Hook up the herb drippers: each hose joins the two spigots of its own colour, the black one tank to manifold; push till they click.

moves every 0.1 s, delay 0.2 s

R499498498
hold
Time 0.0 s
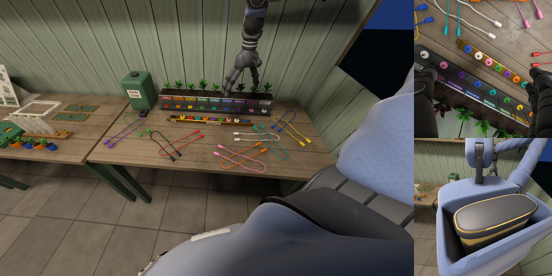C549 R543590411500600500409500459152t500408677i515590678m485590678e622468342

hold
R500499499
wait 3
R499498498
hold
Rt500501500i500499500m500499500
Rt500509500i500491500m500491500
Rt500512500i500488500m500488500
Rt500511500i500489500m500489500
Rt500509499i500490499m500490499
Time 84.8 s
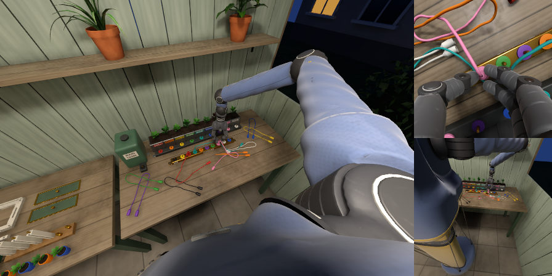C549 R522704423497599483401499510006t500481677i515509678m485510678e598556386

Rt500507498i500497499m500498499
Ri500497499
R499501499
R499504498m500499500
R499506497i500496499
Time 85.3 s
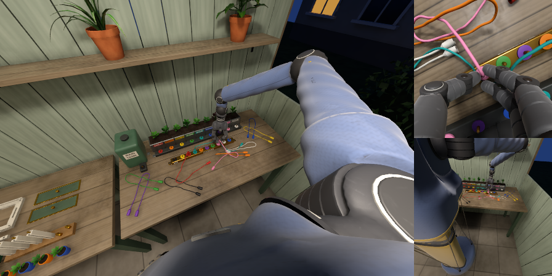C549 R522704423498599483401499510000t500485676i515508678m485507677e598556387

R499507496t500504499i500497499
R500508496
R502508497
R502509498
R502509499
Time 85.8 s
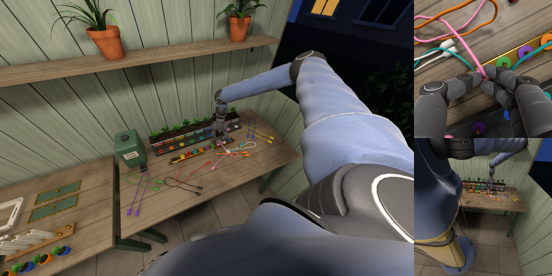C549 R522705423497599483401499510000t500486675i515508678m485508677e598557387

R501509500
R499510500
R497510500
R497510499
R496509496
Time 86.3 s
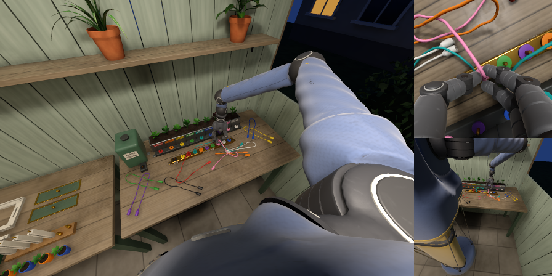C549 R522706424498598483401499510000t500486675i515508677m485507677e597558388

R496509494
R497510493
R498510492
R499511492
R500512493
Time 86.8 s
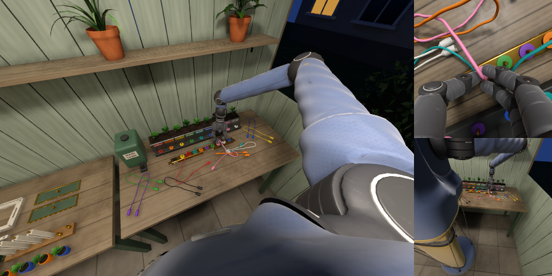C549 R521706424498599483401500510000t500485675i515507677m485506677e596558388

R499512494
R498512495
R498506496
R499500497
R499498497t500501500i500502500m500503500
R498496497t500495501i500510501m500511501e500499500
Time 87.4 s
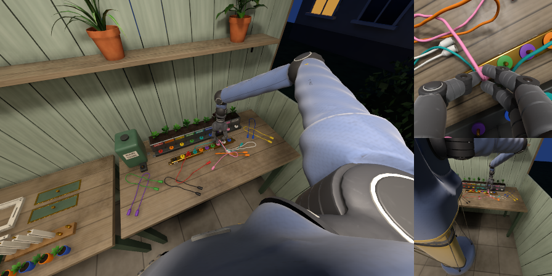C549 R522706424498599483401500510000t500485675i515508677m485507677e597558387

R498496497t500491501i500515501m500516501e498498501
R499496497t500491501i500514501
R500496498
R500495499
R500497499
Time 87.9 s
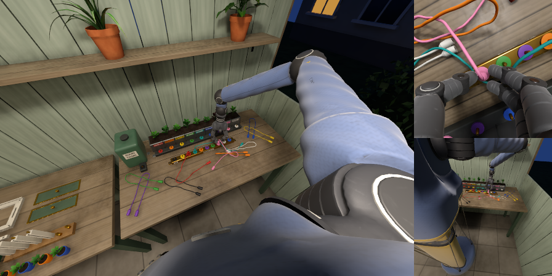C549 R522704422498599483401499510022t500476677i515521679m485521678e598556387

R500497499
hold
hold
hold
R499492499
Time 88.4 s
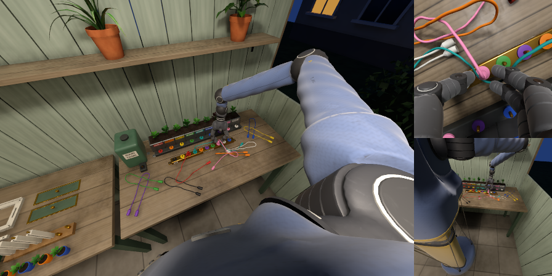C549 R522703423497599483401499510026t500475677i515524679m485523678e598555386

R500483501
R500470503
R501460502501501500500e508479497
R501457499501503499500
R501460495501505499500
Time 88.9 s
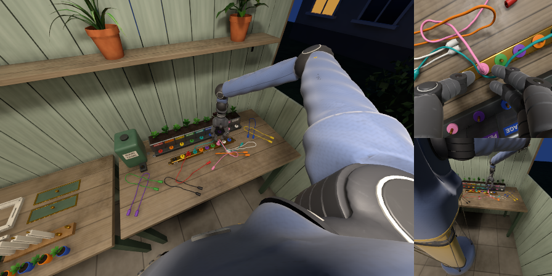C549 R522692424497599484401499511026t500475677i515524679m485523678e602549385

R502470488502509498500
R502480481504513497500
R502494469505518497500
R501503460506522497500e519506491
R502505456507522497500e516505492
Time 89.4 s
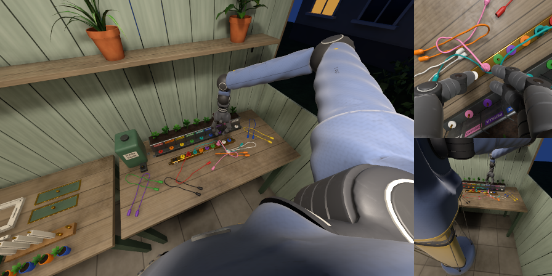C549 R523680416498600491405501532026t500475677i515524679m485523678e612545381

R501501456506521498500
R501495462504514499500
R501491468501506499500
R500490478
R499492487
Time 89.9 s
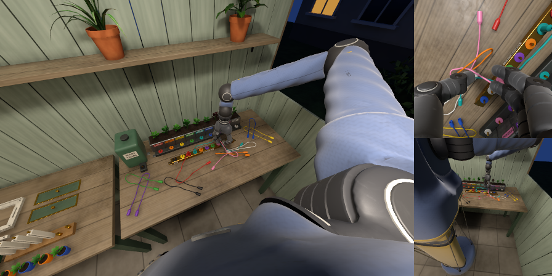C549 R525679395500600501419500559026t500475677i515524679m485523678e620545377

R500496493500500500500
R500498497
hold
hold
hold
R500503499t500501500i500498500m500499500
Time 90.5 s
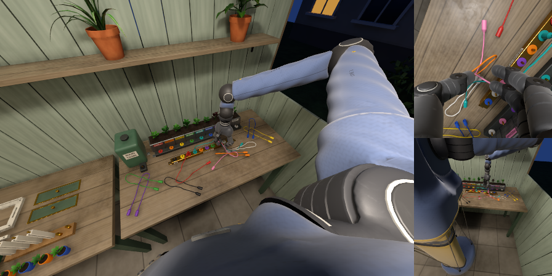C549 R525677392500600501419500559026t500475677i515524679m485523678e621545376

R500507499500499500500t500505499i500495499m500496499e501504500
R501507499500493500500t500503500i500497500m500498500e500502500
R500505499500486500500t500507498i500495498m500495499e500502500
R499504499500474500500t500499500i500501500m500500501e498501501
R500504499500462500500t500499500i500501500m500501500e498498501
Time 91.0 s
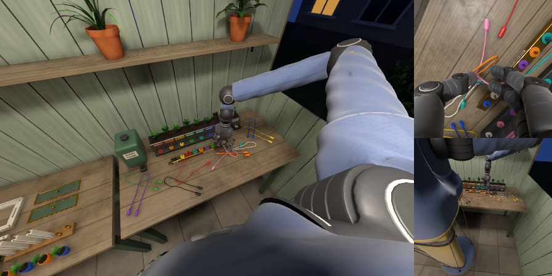C549 R525680392500600500413500550019t500479676i515520678m485520678e620545377

R500504499500457500500e498498501
R500504499500456500500m500501500e498498501
R501504499500456500500e497499501
R500504499500456500500e498498501
R500503499499455500500e498498501
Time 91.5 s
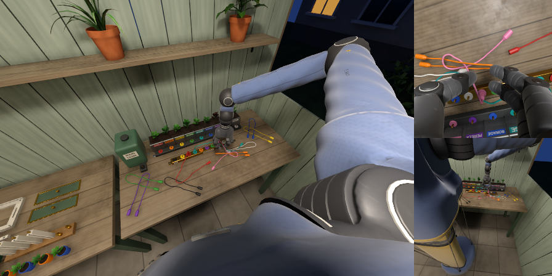C549 R526684393500600500404500473020t500478676i515521678m485521678e618544378

R500503499500455500500
R500503499500455500500e498498501
R500504499500455500500
R500504499500455500500e496495502
R500504499500457500500e496497502
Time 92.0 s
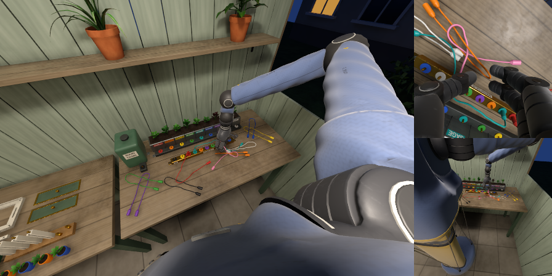C549 R526686393500600500458500409020t500478676i515521678m485521678e616542379

R500503499500463500500e503509499
R501505498500473500500e511522496
R501508499500485500500e510528496
R501511500500494500500e508526497
R501511499e507521498
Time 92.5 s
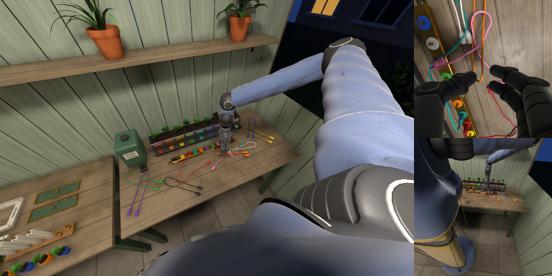C549 R526690393500600500516500401020t500478676i515521678m485521678e617547378

R500508499
R500505498e504510498
hold
hold
hold
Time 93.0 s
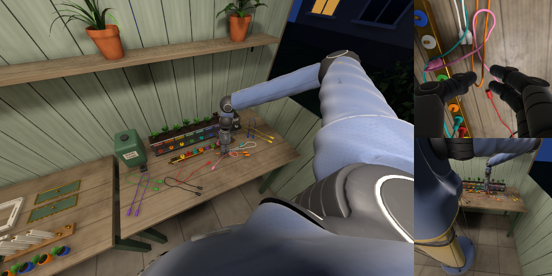C549 R527694393500600500518500402020t500478676i515521678m485521678e619554377

R499499499
hold
R499499499
R498499500
hold
hold
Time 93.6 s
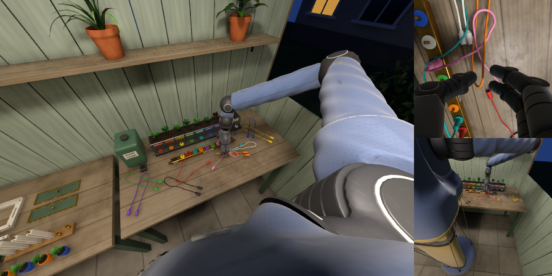C549 R527694394500600500518500402020t500478676i515521678m485521678e619554378

hold
R500504498
R501511498
R501518498
R501522498
R500517498
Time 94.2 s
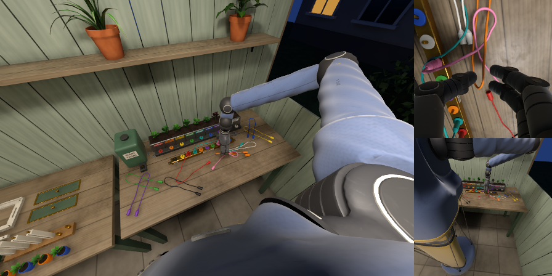C549 R527698394500600500518500402020t500478676i515521678m485521678e618557378

R500510498
R499504499
hold
hold
Rt500504500i500496500m500496500
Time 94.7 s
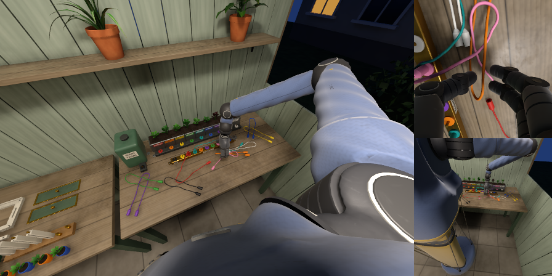C549 R527705393500600500517500402020t500478676i515521678m485521678e616560379

Ri500495500m500495500
Rt500504500m500495500
Rt500504500i500495500m500495500
Rt500504500i500495500m500495500
Rt500504500i500495500m500495500
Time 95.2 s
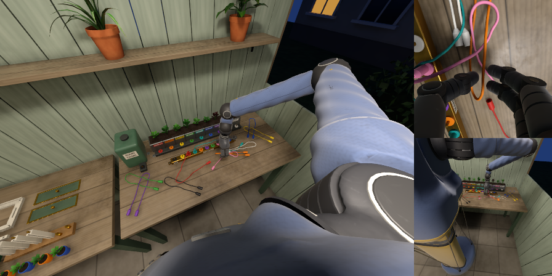C549 R527705393500600500517500402011t500482676i515516678m485516678e617560379

Rt500504500i500495500m500495500
Rt500504500i500495500m500494500
Rt500504500i500495500m500494500
Rt500505500i500494500m500494500
Rt500506499i500493499m500493499
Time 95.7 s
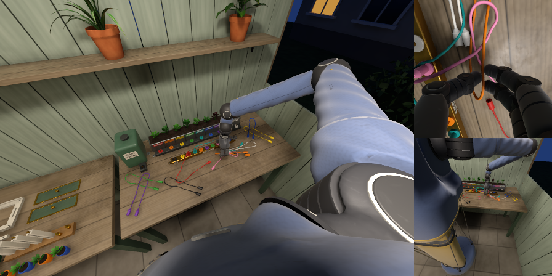C549 R527705393500600500517500402000t500487677i515510679m485509679e617560379

Rt500503499i500497499m500497499
Rt500512494i500490495m500490495
Rt500521490i500483492m500484492
Rt500527486i500478490m500479490
Rt500525487
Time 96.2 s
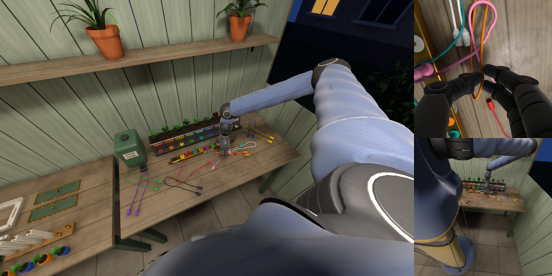C549 R527705393500600500517500402000t500489677i515508678m485505678e617560379

hold
Rt500522488
Rm500485492
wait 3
R499497498
R499491497
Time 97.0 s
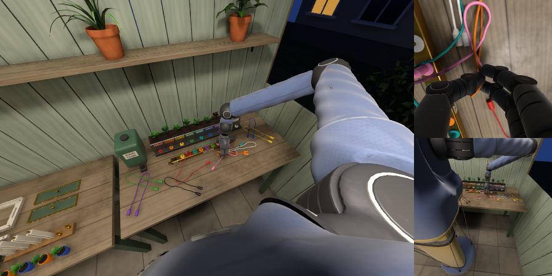C549 R527705393500600500517500402000t500492676i515506678m485502677e617560379

R498483496
R497473492e505486498
R495465487e506481498
R492467479
R490474471
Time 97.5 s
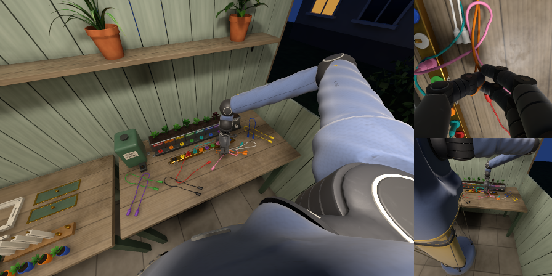C549 R526694390499600500517500402000t500492676i515505678m485502677e619554377

R487486465
R485494460
R484498457
R484499457e485505508
R485504460500500500500e483506509
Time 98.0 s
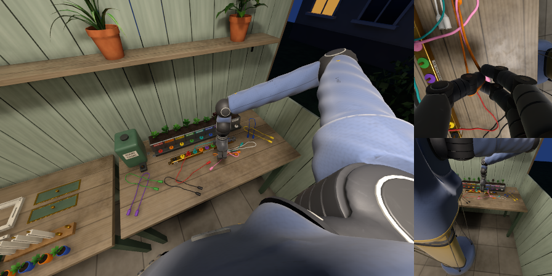C549 R519688371500600500517500402000t500492676i515505678m485502677e615554380

R487510464
R491520473
R495530485
R498538493e494526500
R500541497e496525499
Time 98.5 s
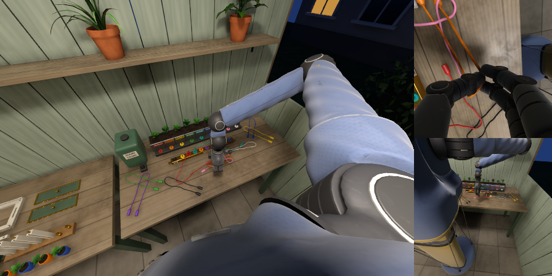C549 R514697355500600500517500402000t500492676i515505678m485502677e605562385

R500537498e498523498
R500531498
R500521499
R500513499i500482491
R499506498
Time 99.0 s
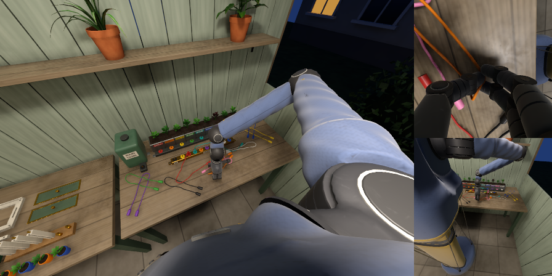C549 R514716355500600500517500402000t500492676i515505678m485501677e601574384

R499501499m500485492
hold
hold
hold
hold
hold
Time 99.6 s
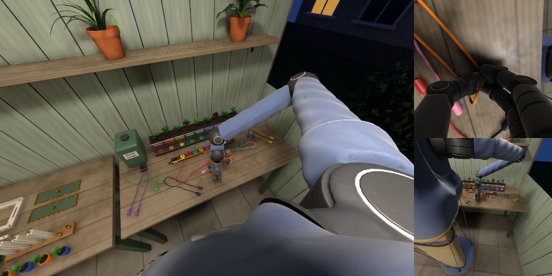C549 R514718355500600500517500402000t500493676i515505678m485501677e601575384

R500498498
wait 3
Rt500517491i500487493m500489494
Rt500497497i500505498m500509499
Rt500475501i500527501m500530502
Rt500469502i500529501m500537502
Rt500465502i500534501m500532502
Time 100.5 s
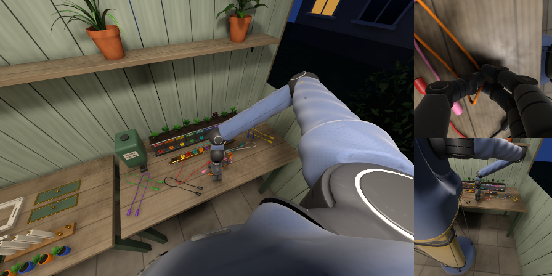C549 R514718355500600500517500402000t500488674i515510677m485509676e601575384

Rt500483501i500517500m500517500
Rt500494500i500508500m500506500
Rt500501500i500501500
Ri500499500
hold
hold
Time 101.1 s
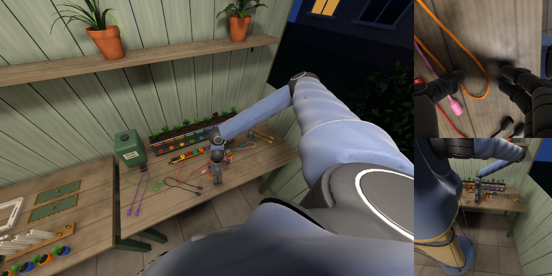C549 R514718355500600500517500401058t500459677i515540678m485539678e601575384

hold
hold
hold
hold
hold
R499498499
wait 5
R500495499
R500488499
R499478499
R499466498e506479500
R500462498e507475500
